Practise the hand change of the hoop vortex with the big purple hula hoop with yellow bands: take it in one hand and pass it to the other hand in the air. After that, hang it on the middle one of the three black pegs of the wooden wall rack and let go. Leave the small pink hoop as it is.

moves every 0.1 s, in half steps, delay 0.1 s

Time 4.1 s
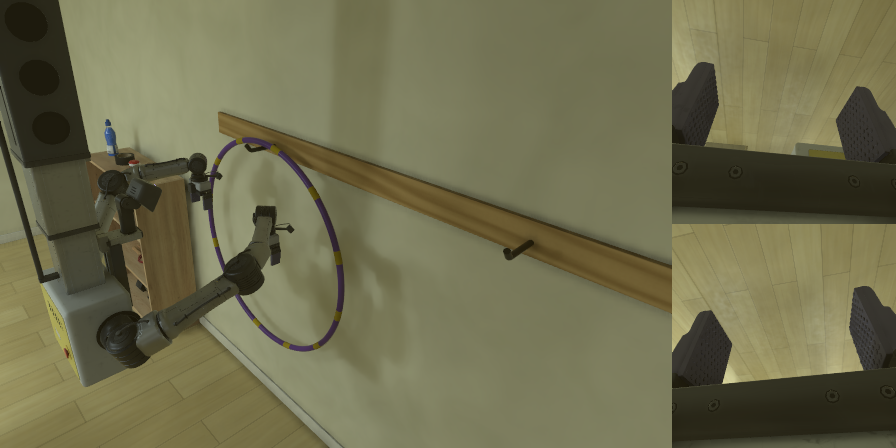C526 R442726630500600500568500427094e436693550 L366699690500600500569500427094e290671666

hold
E490496
E465485
E433472
E409461
E402458
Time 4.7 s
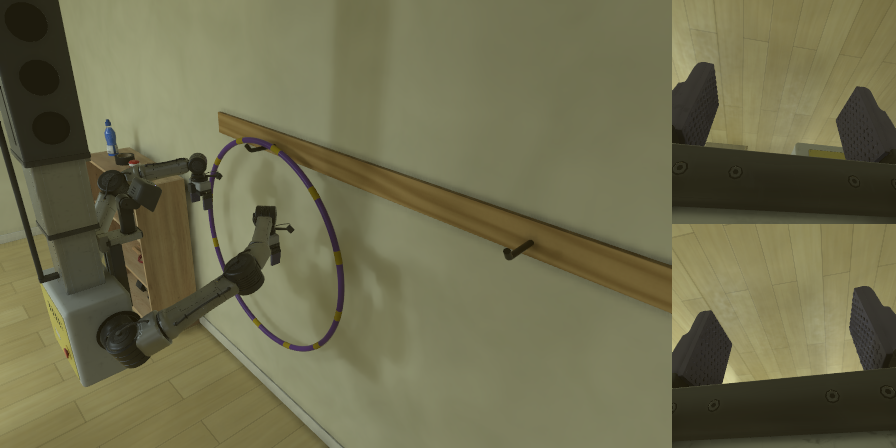C526 R442726630500600500568500427094e436693550 L365699690500600500569500427094e290671666

E417464
E448478
hold
hold
hold
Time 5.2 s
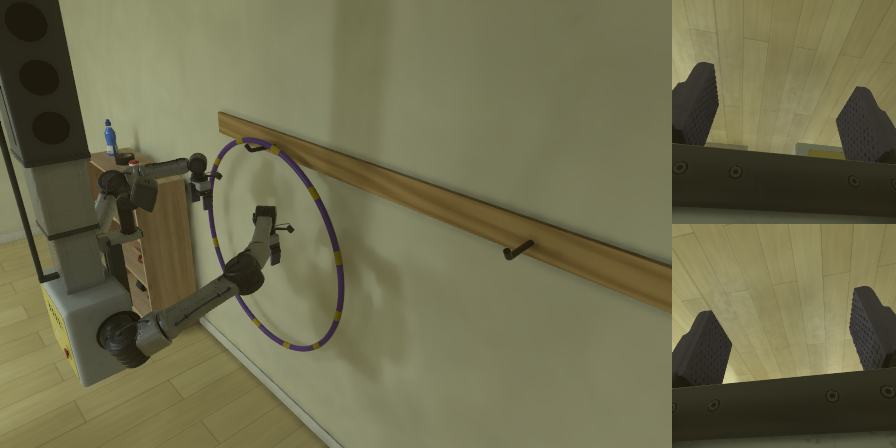C526 R442726630500600500568500427094e436693550 L365699690500600500569500427094e290671666

hold
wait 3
R500494500e500494500 L500494500e500494500
R500482500e500482500 L500482500e500482500
R500470500e500470500 L500470500e500470500
R500462500e500462500 L500462500e500462500
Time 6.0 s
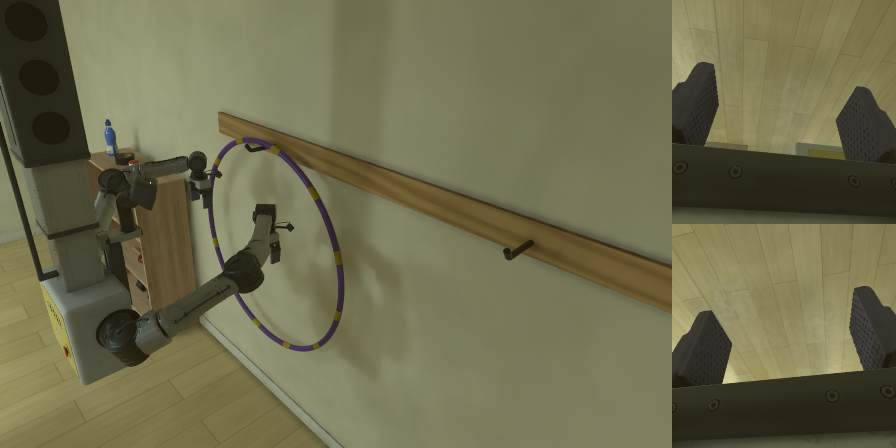C526 R442723630500600500568500427094e436692550 L365696690500600500569500427094e290669666

R500454500e499458502 L500454500e503458499
R500448500e497456501 L500448500e503456499
R500450500e497454501 L500450500e503456499
R500456500e500456500 L500456500e500458500
R500460500e500460500 L500460500e500458500
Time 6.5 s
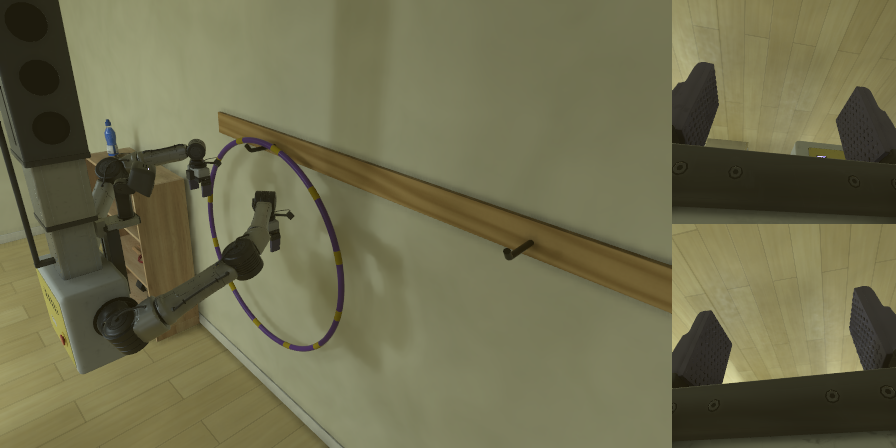C526 R442710630500600500568500427094e436680550 L365683690500600500569500427094e290658665

R500460500e500460500 L500460500e500460500
R500462500e500460500 L500462500e500460500
R500460500e500460500 L500460500e500460500
R500462500e500460500 L500462500e500460500
R500460500e500460500 L500460500e500460500
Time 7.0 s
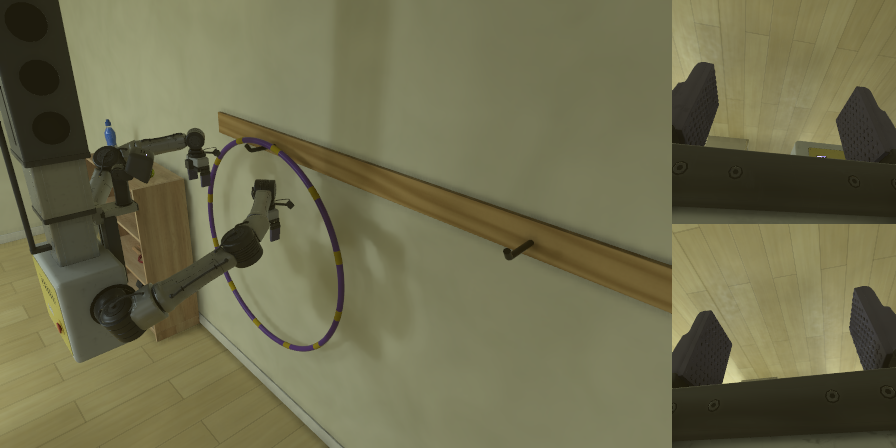C526 R442699630500600500568500427094e436669550 L365672690500600500569500427094e290647665

R500464500e500462500 L500462500e499462502
R500462500e500462500 L500462500e499460502
R500460500e500460500 L500460500e500460500
R500460500e500460500 L500460500e500460500
R500462500e500460500 L502462501e500460500
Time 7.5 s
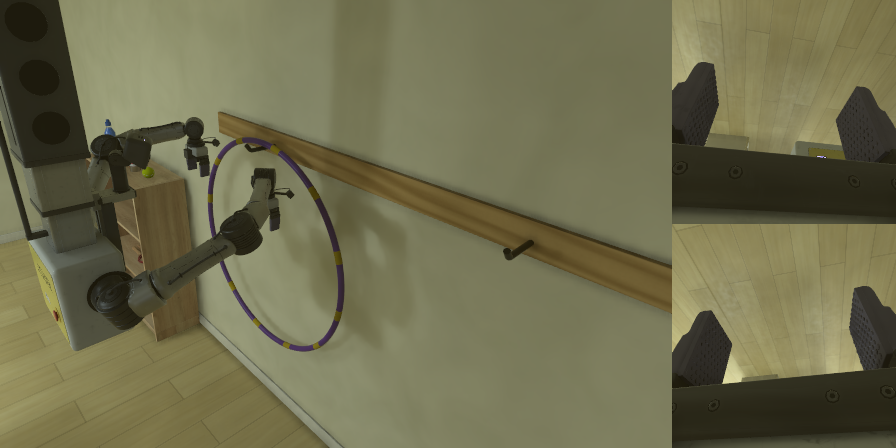C526 R442688630500600500568500427094e436658550 L365661690500600500569500427094e290636665

R500460500e500460500 L500460500e500460500
R500458500e500460500 L500458500e500460500
R500464500e502462501 L500464500e499462502
R500474500e504466499 L500474500e497464503
R500486500e503478499 L500486500e497478503
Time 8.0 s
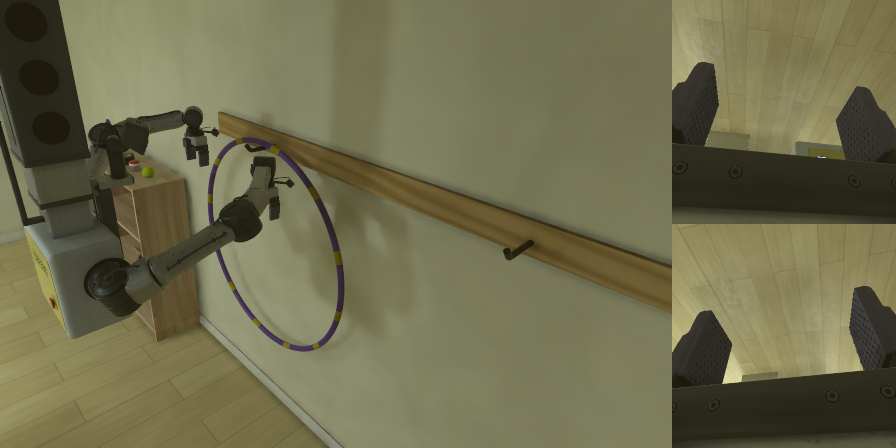C526 R442678630500600500568500427094e436647550 L366651690500600500569500427094e290625666

Le499492502
hold
hold
R500494500501498496468 L504498501504502499468
R497490501501494492500 L507496504509506499500
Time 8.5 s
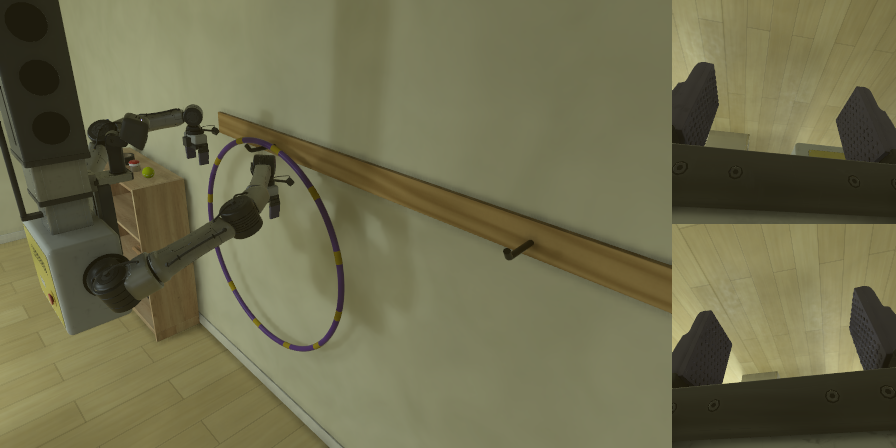C526 R442677630500600500568500427094e436644550 L366650690500600500568500427094e290622666

R497482503501490484500 L512494508516510497500
R494476504501486477500 L518492510522514497500
R492472504503484473500 L522490511528518497500
R492468506504482470500 L525488513531520496500
R491468508504480470500 L525488513531518496500
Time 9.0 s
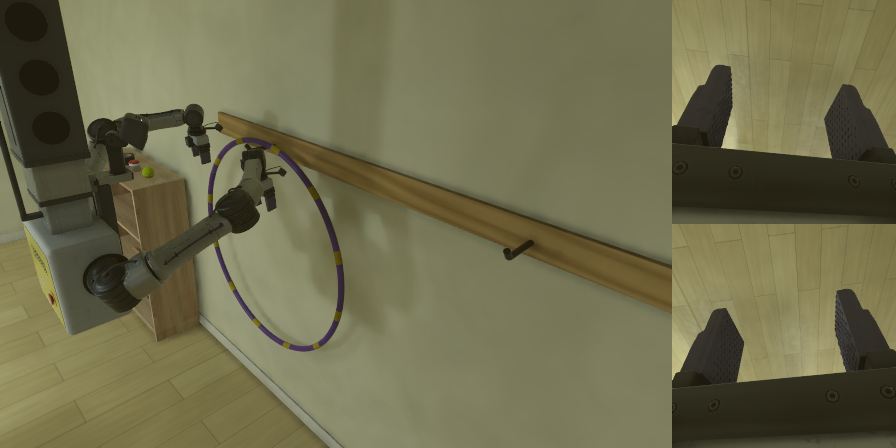C526 R441671631519598503575487435068e434639549 L370648692504598519559514420069e291621665

R491468508502480469500 L525488513531518496500
R492468506502482469500 L525490513531520496500e500488487
R489466507504482470500 L525490515529520495500
R489466507504480470500 L525488515529518495500
R490466505502480469500 L525488515531518496500
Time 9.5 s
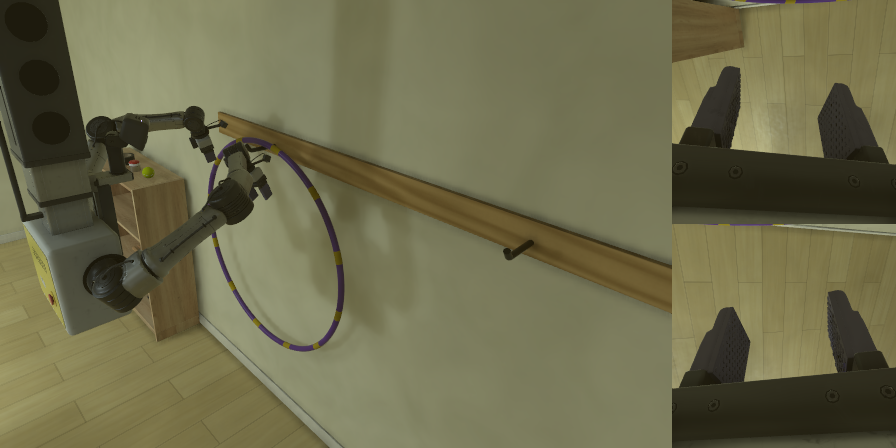C526 R438662633545588512579466449062e430632548 L377645696514588545545534418062e291618662

R492466506502482469500 L525488513531520496500e497502503
R491466508504482470500 L525488513531520496500e496512511
R489466509504480470500 L525488515531518496500
R489464507502480469500 L525490513531518496500
R489464507502482469500 L525490513531520496500
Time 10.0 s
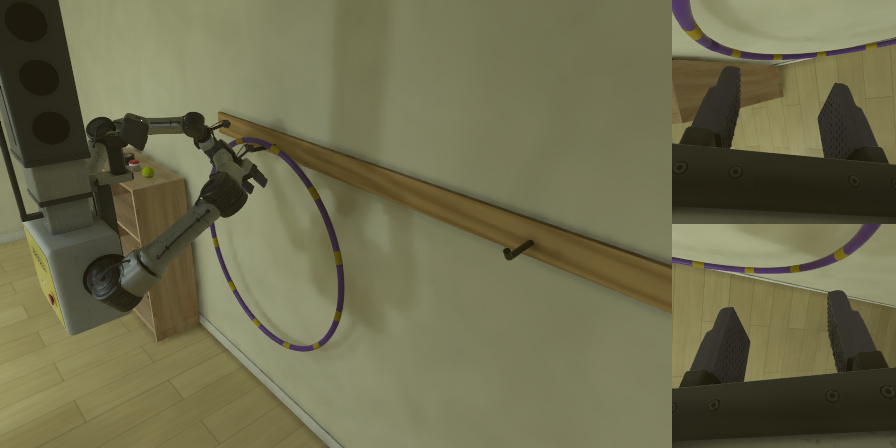C526 R435653635566571524574444462062e426625545 L384642700527571565533556424062e291619663

R489464507504482470500 L527488515529520495500
R487466508504480470500 L527488515529520495500
R487466508504480470500 L525490513531518496500
R489466507504482470500 L525490513531518496500
R487464506504482470500 L525490515531520496500
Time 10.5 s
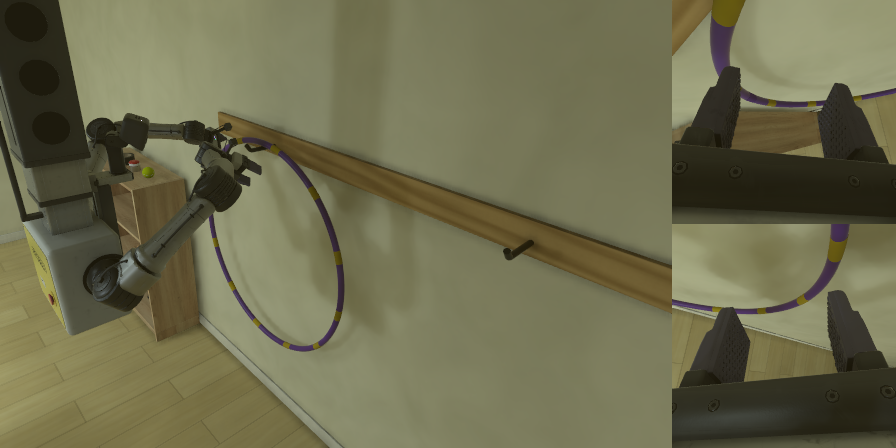C526 R432644637578549539561425473062e423620542 L391639703542549576523575438062e290620664

R487464508502480469500 L525490515531520496500e495524522
R487464508502480469500 L525490515531518496500e497528522
R487464508504482470500 L525492515529518495500e499522516
R485464508504482470500 L525492513529520495500e498516512
R485464508502480469500 L523492514531520496500
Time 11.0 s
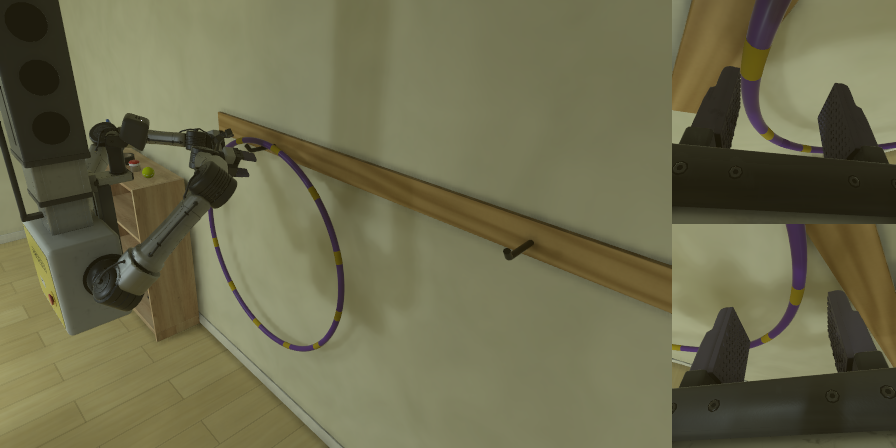C526 R428634639580524554541411479062e421616539 L398636707558525578517589459062e290625668

R485466508502480469500 L523492514531520496500
R485466508503482472500 L521494513529518495500
R485470506504484476500 L519496513525516496500
R491480503502488482500 L512496508518512497500
R495488503502494488500 L506498506511508497500
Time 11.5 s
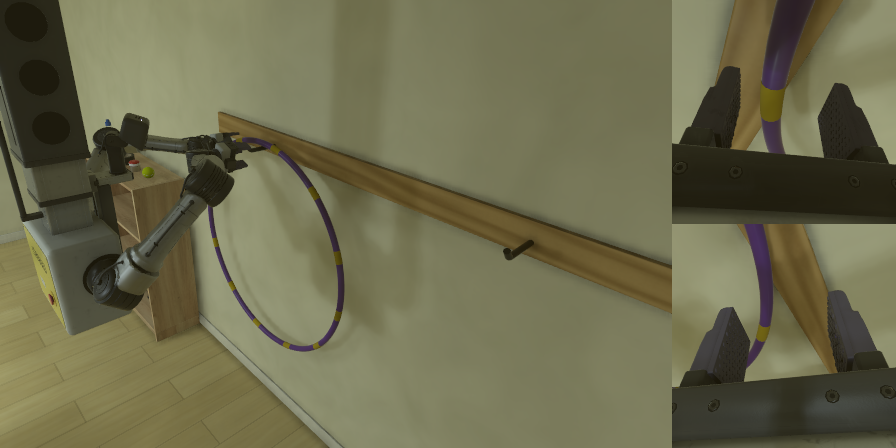C526 R424625641574503568520404482062e420613535 L404635711571503571515597480062e289631672

R497494501 L503498503507504498500
hold
hold
hold
L506500506
L515500513
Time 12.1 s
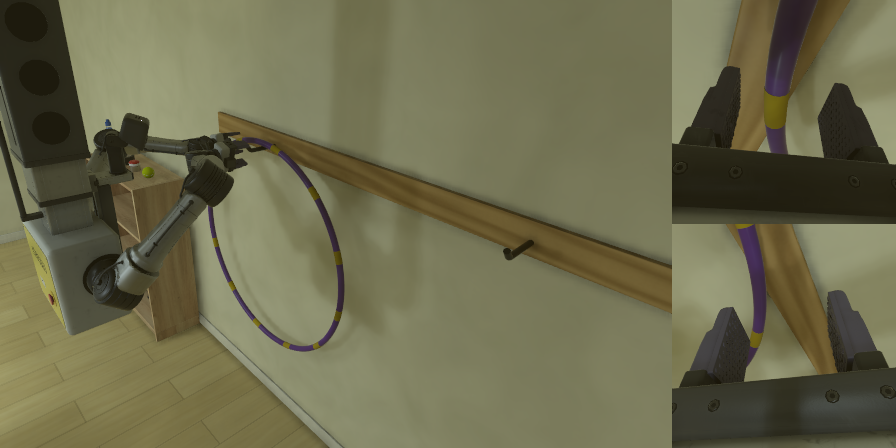C526 R424624641573500569517403482062e420613534 L404635711573500569516597484062e289633673

L528500524
L535498535e540502494
L540500539e547502492
L537498535
L528500528
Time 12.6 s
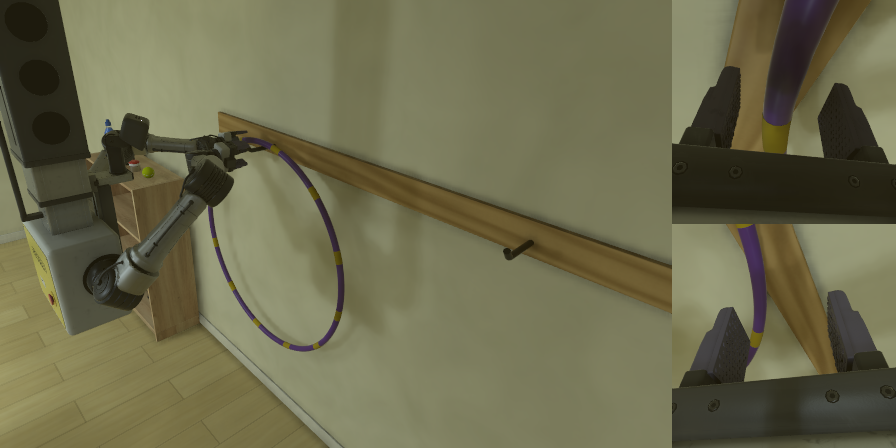C526 R424624641573500569517403482062e420613534 L412634719573500569516597484062e298634672

L517500518
L508500509
hold
hold
hold
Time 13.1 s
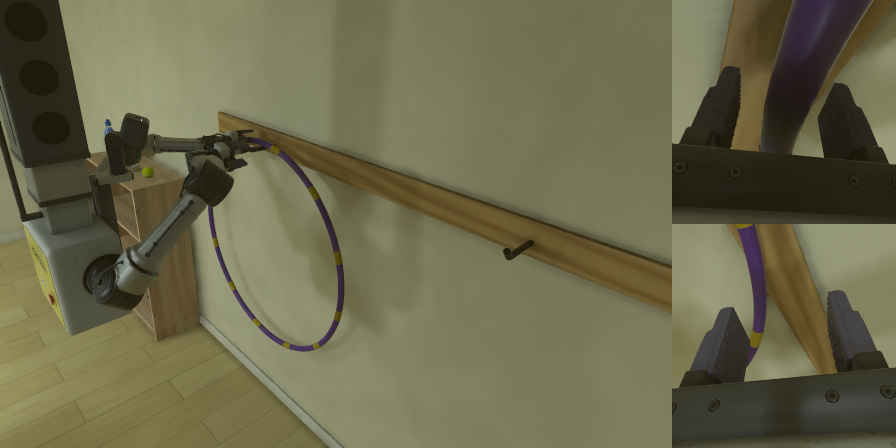C526 R424624641573500569517403482062e420613534 L416634723573500569516597484062e303635672

L500500500500498500460
L500500500500498500460
L500500500500500500460
L500500500500500500460
L500500500500500500460
L500500500500500500460
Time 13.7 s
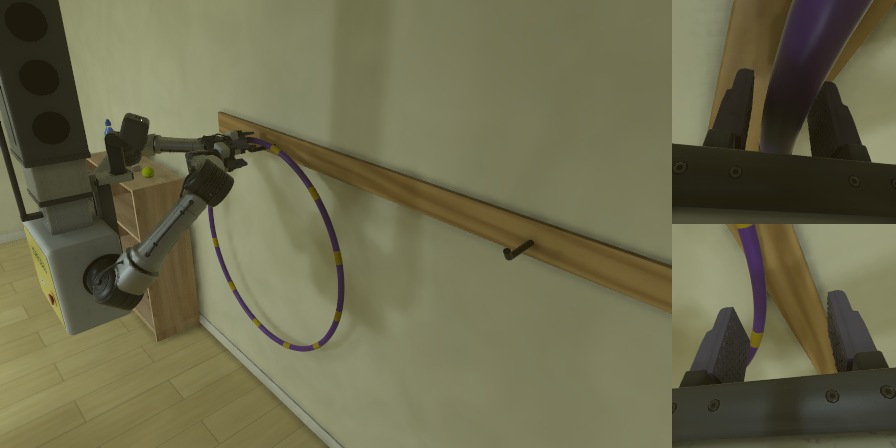C526 R424624641573500569517403482062e420613534 L416634723572500569516597484040e303635672

hold
L500502500
L498500499
R500500500 L497492497
L492474493
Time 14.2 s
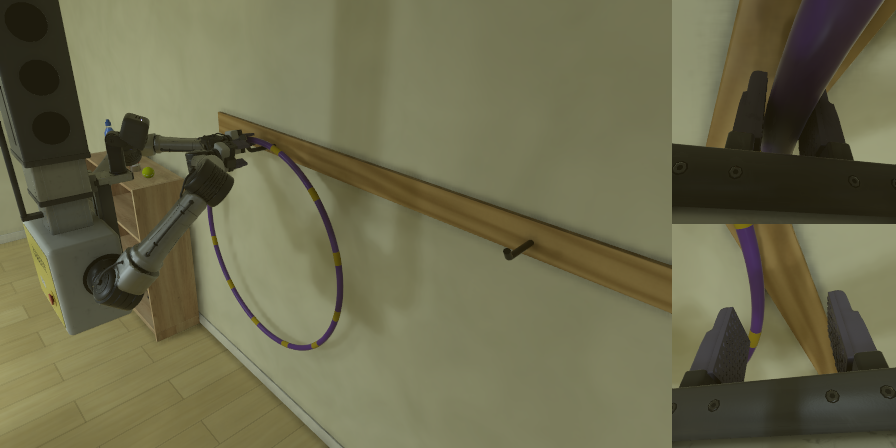C526 R424624641573500569517403482062e420613534 L416634723572500569517597483027e303635672

L487450487502502501500
L475438479
L463448465e458468488
L452466454e443474494
L446482448e437484500
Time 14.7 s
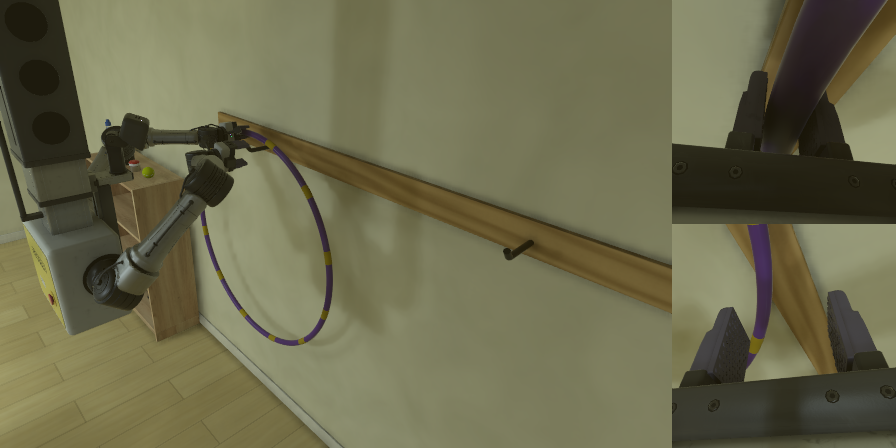C526 R424624641573500569517403482062e420613534 L411624718572501569513598485027e298627668

L444492448e434492503
L444496446e436494502
L458498444e451492496
L478498440
L498496449
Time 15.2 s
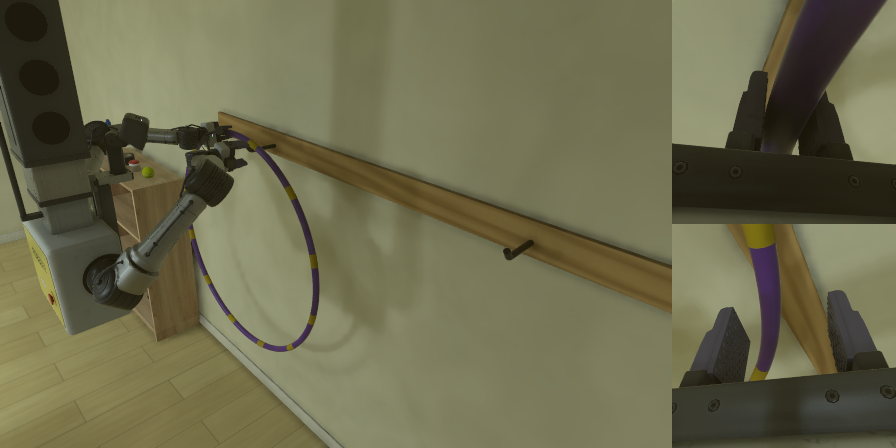C526 R424624641573500569517403482062e420613534 L396622703572501570514598485027e282624667

L509494467
L511496485
L508498494
hold
hold
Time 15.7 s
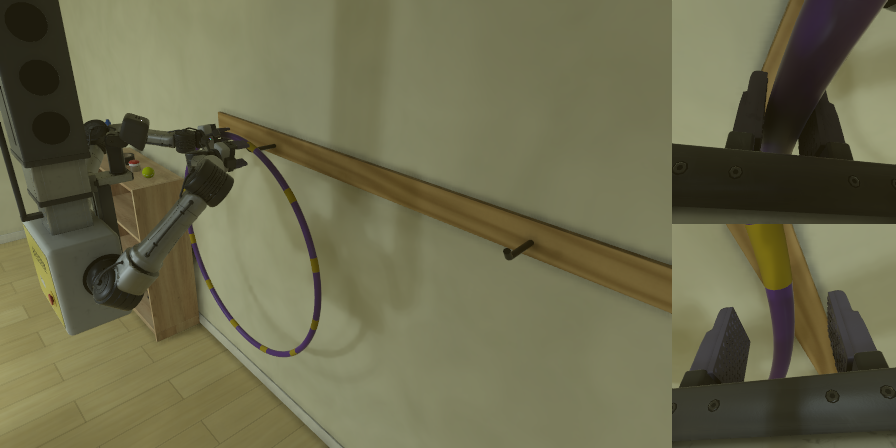C526 R424624641573500569517403482062e420613534 L397622695572499569516598485027e282623667

L500494500498498493500
hold
hold
R503502509 L500500500494502500500
R510504520
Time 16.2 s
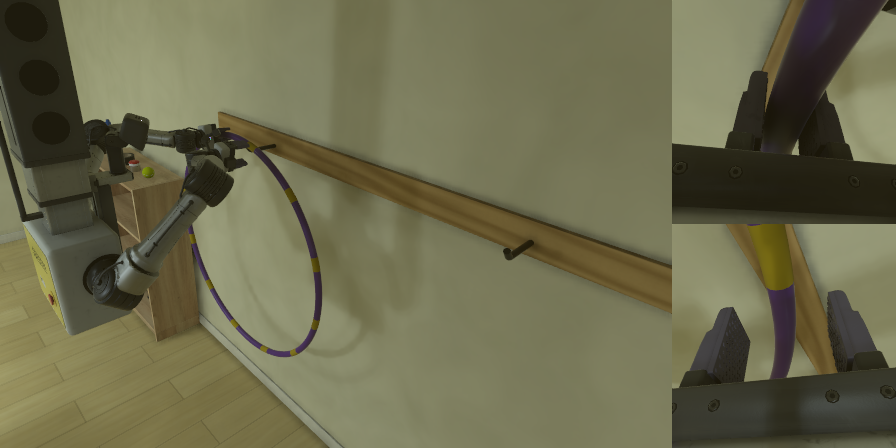C526 R424624641573500569517403482062e420613534 L397622695572499569516597484027e283623667

R520506536502498501500
R528506547501498503500
R535504554 L500498500500500494500
R535500552 L500498500496502499500
R525500538 L500498500493502502500
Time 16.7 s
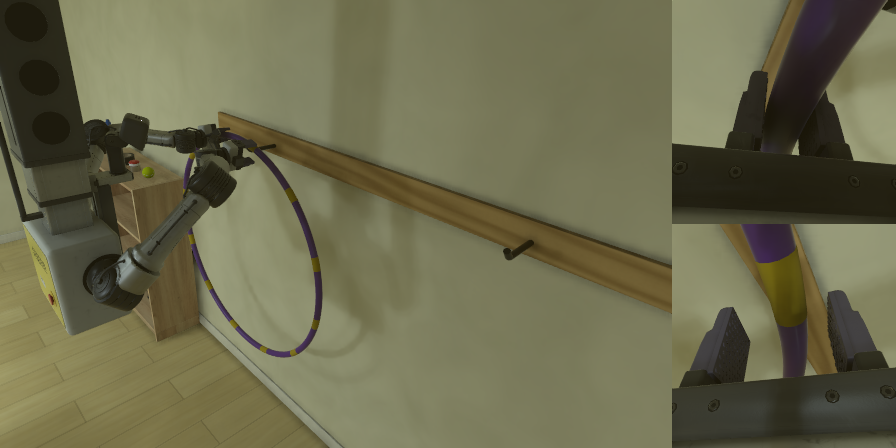C526 R430625651572500569518403482062e420616542 L397622695572498570517597485027e283623667

R518498523502500501500 L500498500
R507498511
L499496502501496492500
hold
L502498501496502499500
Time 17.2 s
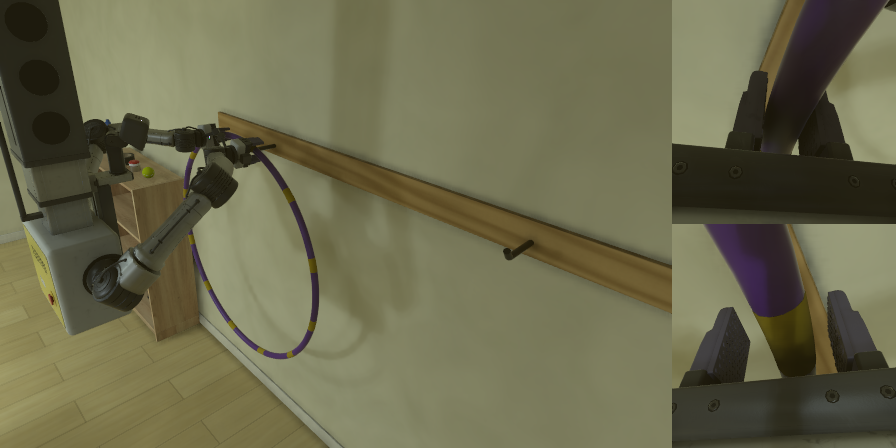C526 R434625657572500569518404481062e420619546 L397622695571499570517597484027e282623667

R502500501 L500500500495504503500
hold
hold
L502494501501496492500
R500500500500500500460 L502496501497500495500
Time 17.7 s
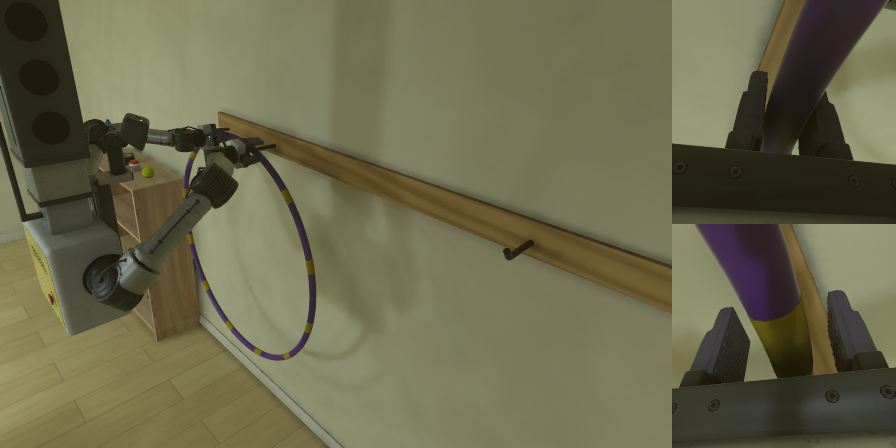C526 R434625657572500569518404481062e420619546 L397622695572501569515598483027e282622666

R500500500500500500460
R500498500500500500460 L500500500
hold
R500500500500500500460
R500500500500500500460
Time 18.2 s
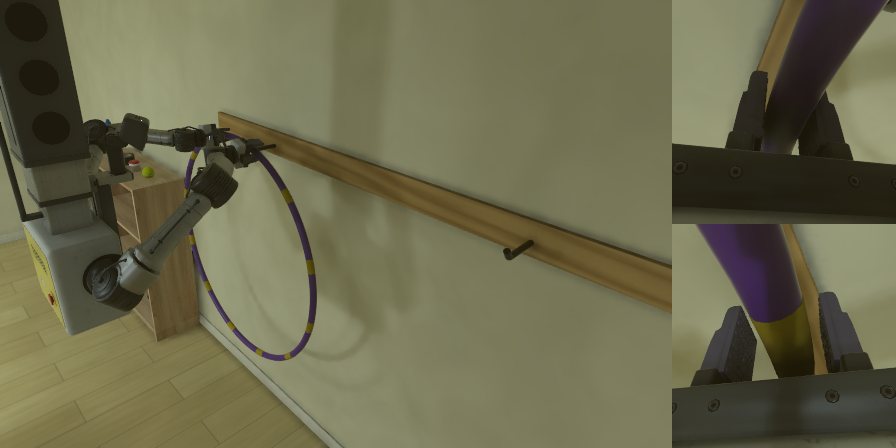C526 R434625657572500569518404481046e420619546 L397622695573502569514597482027e282622666

R500500500500500500462
L501496498495500496500
R499502502
hold
hold
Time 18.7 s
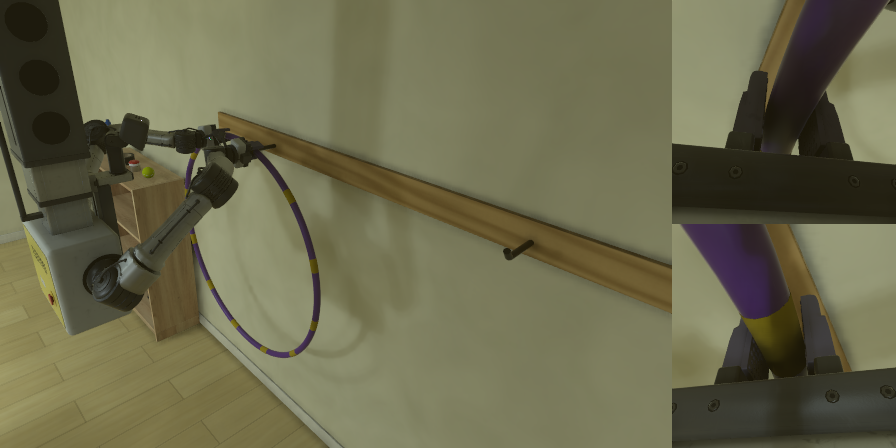C526 R434624657572500569520404480027e420619546 L397622695572500570516597484027e282623667

hold
hold
L500496500498502499535
hold
hold
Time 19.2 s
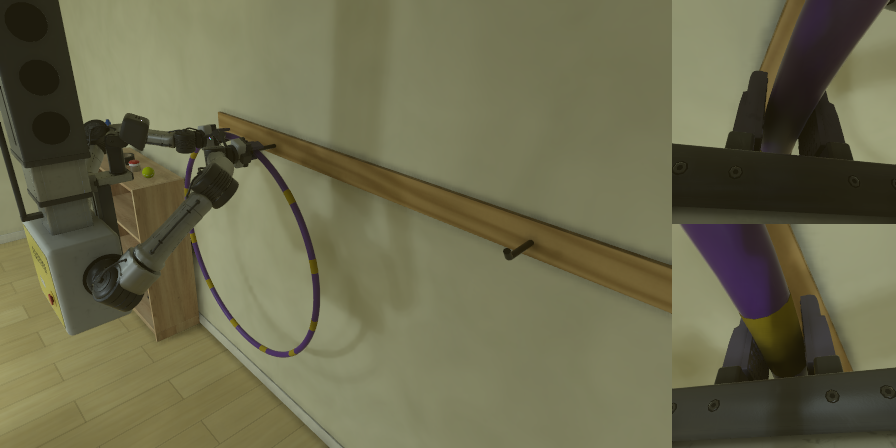C526 R434625657572500569520404479027e420619546 L397622695572500569515598485027e282623667

hold
hold
hold
hold
R499496502502500501500
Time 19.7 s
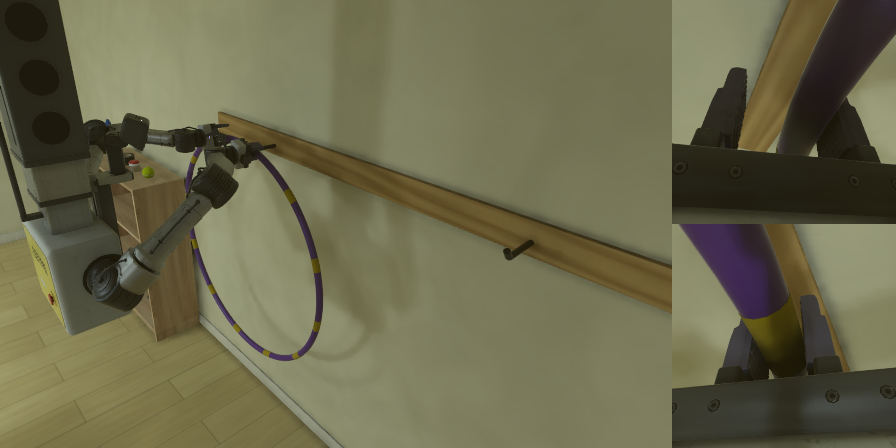C526 R434626657572500569518403482027e420619546 L397621695572499569516597484058e282623667

L496502494
L485502487e485492493
R503494497 L467502472
R506494494 L445504456e450508504
R522494478 L425510454e434526516
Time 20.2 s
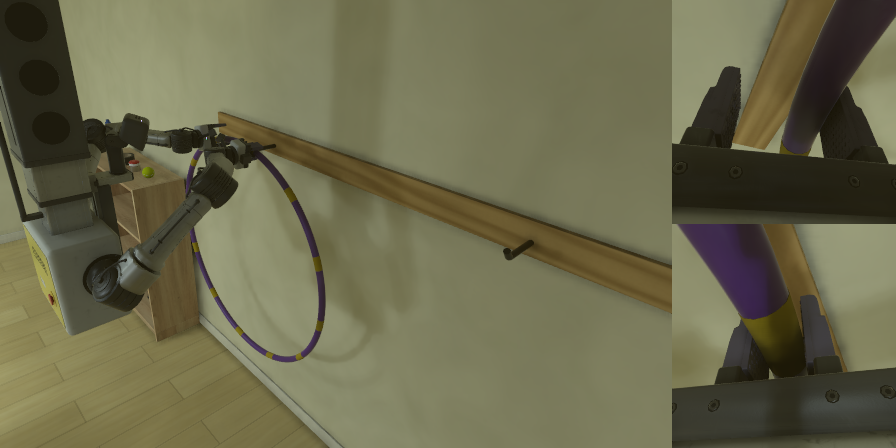C526 R434625657572500570517403483027e420619546 L394622691572500569516597484062e279622666

R542492455 L412518467
R563488437 L417520479
R570486429 L434520491e440544516
R571486427 L456514498e463540517
R571486427 L480508502
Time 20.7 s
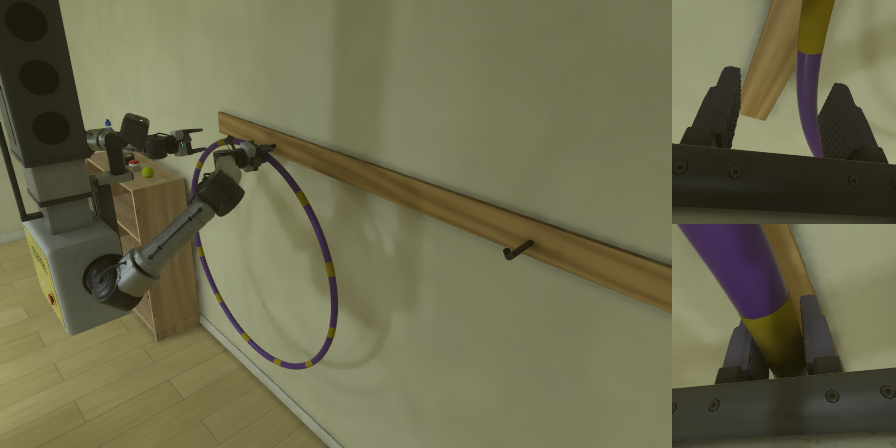C526 R446624644571501570517403483027e427619532 L373626683572499569516597484062e260631670

R573486427
R573486427
R573488427 L501500503
R570488429e515518431
R570488430
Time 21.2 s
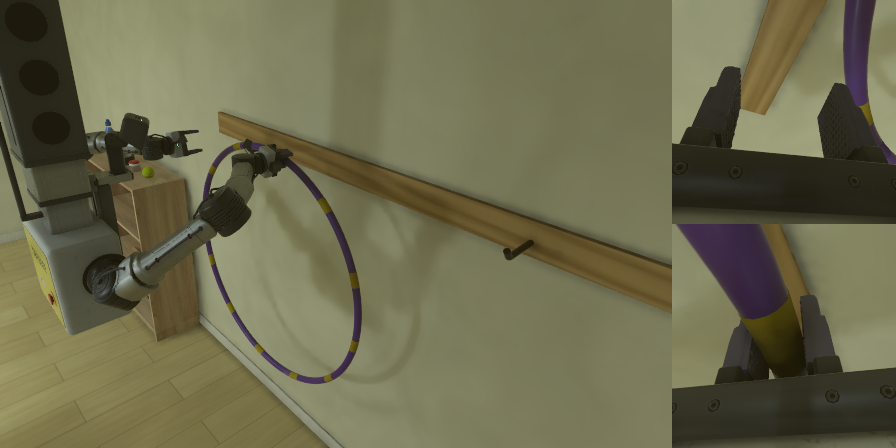C526 R466621624571501570518403483027e435623510 L370627683572500569516597484062e258633671

R567488432
R558488441507504504500
R541492459
R521494480
R507496492
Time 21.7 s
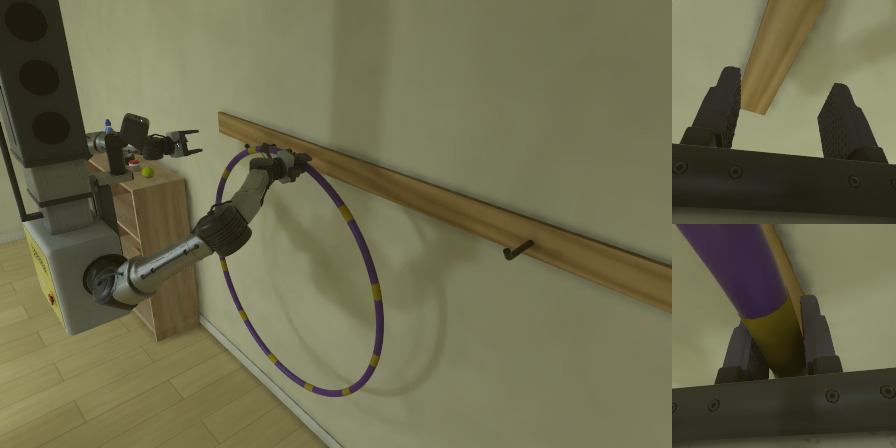C526 R482619608572501569518403482027e438628496 L370627683572500569516597484062e258633671

R501496498503500503500
hold
R499498502503498505500
hold
R500496500508502503500
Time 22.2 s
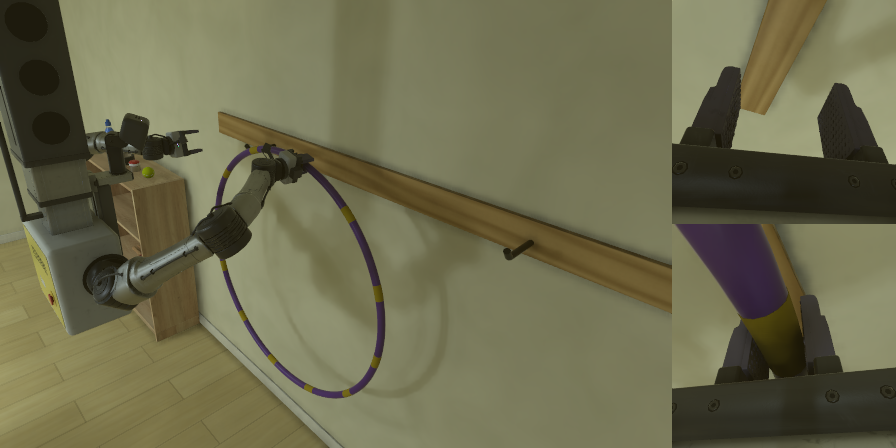C526 R482619607572501570519403483027e438629495 L370627683572500569516597484062e258633671

hold
R502498501501498504500
R502500501498496506500
hold
R500494500506502500500
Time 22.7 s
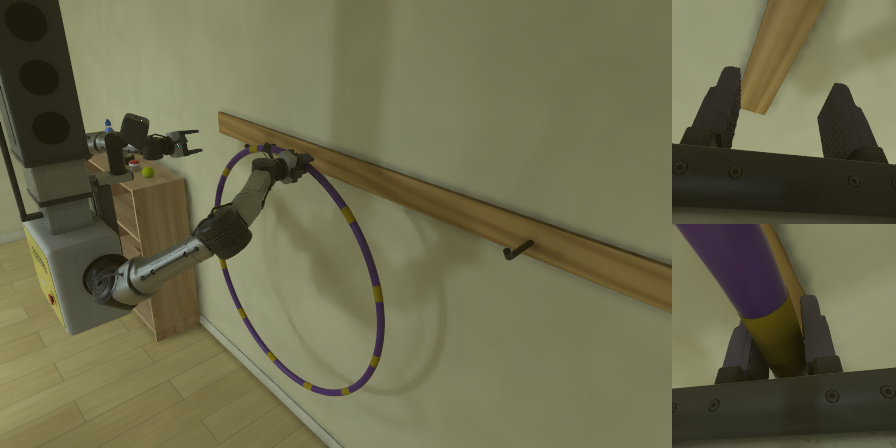C526 R483619607571502570520404482027e438629495 L370627683572500569516597484062e258633671

hold
hold
R500502500500498506500
hold
hold
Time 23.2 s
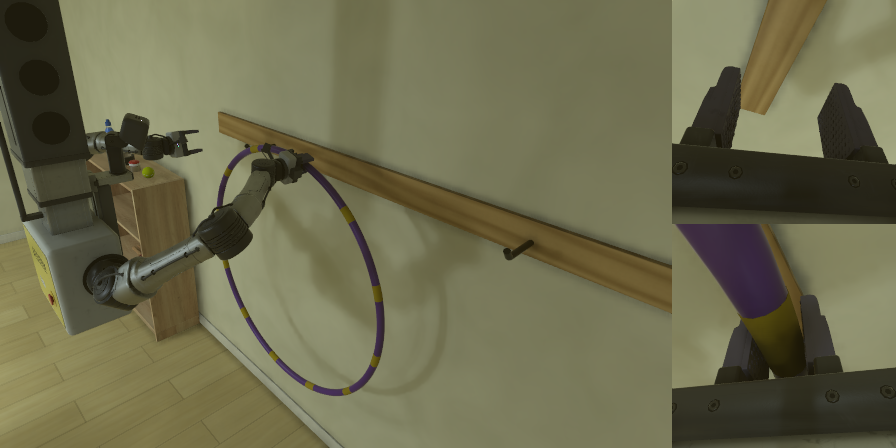C526 R482619607572500570519404481027e438629495 L370627683572500569516597484062e258633671

R500494500506502500500 B500499500
B500495500
B500489500
B500482499
R503496499499500504500 B500476499
